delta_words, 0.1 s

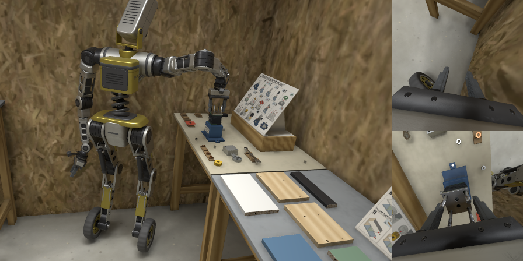R 170 483 1587, 0 100 0, -96 0 -27, 70. L -694 1028 1647, -44 89 -14, -39 -4 92, 40. Base. Camera 1448, 4 36 93, 99 -11 0

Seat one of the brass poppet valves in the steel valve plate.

R up 31 tipaway 0 L right 0 B500500500
